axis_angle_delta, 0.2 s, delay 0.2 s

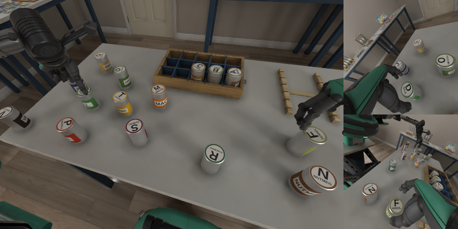R 431 -245 934, -28 0 -96, -1 100 1, 74, tips 15 2 124, 24 91 126, 6 92 125, -10 41 66, -21 39 60. L 420 438 931, 0 0 -100, -50 -87 0, 74, tips 15 -2 124, 24 -91 126, 6 -91 125, -10 -40 66, -22 -39 60. Base. Head 17 43. Camera 152 24 1244, 57 21 -79, 29 -96 -5

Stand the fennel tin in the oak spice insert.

right position: 0.0 0.0 0.0; gripper: 7.4; thumb: 0.0 -0.1 0.0; index: 0.0 0.0 0.0; middle: 0.0 0.0 0.0; ring: 0.0 0.0 0.0; little: 0.0 0.0 0.0
left position: 0.0 0.1 -3.2; rotation: 0.61 0.32 -0.72 0.1; gripper: 6.2; thumb: 0.0 -0.7 0.0; index: 0.0 0.4 -0.1; middle: 0.0 0.8 0.0; ring: 0.0 0.0 0.0; little: 0.0 0.1 0.0
base: 0.0 0.0 0.0
head: -0.1 -0.1
